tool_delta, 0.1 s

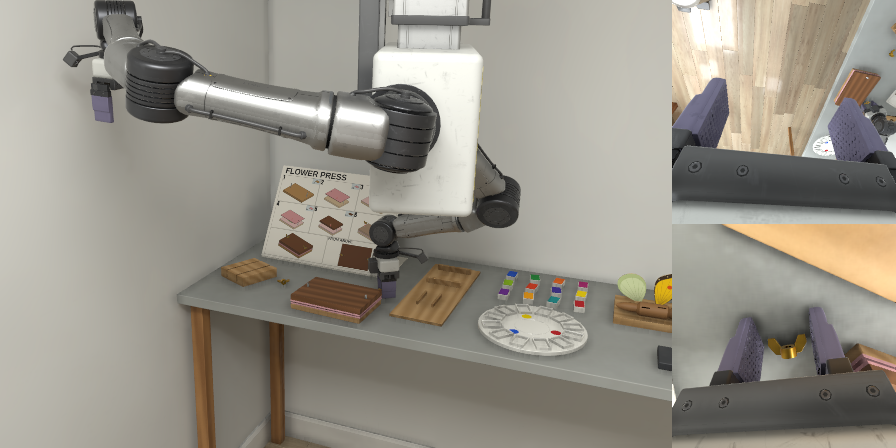R 151 761 1790, 5 100 1, 13 0 -99, 45. L -421 213 1388, -3 100 7, 40 -5 92, 94. Base. Camera 774, 0 30 95, 100 -1 0

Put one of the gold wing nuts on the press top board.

R500500500500500500497 L500500500 B500500500
